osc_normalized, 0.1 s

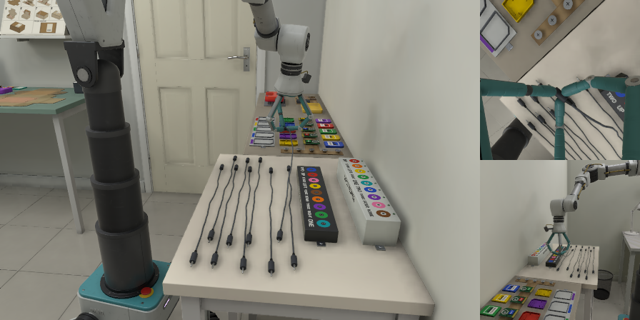R 485 200 96, -8 16 -98, 46 -87 -18, 10, tips 0 -13 165, 9 4 166, -10 5 166. Base. Camera 611 -817 426, -24 90 -38, 97 25 0

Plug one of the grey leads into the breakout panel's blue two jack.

[-0.030, -0.025, 0.024, -0.038, -0.031, 0.093, 1.00, 0.000, 0.000, 0.000, 0.000, 0.000, 0.000, 0.000, 0.000, 0.000, 0.000, 0.000, 0.000]
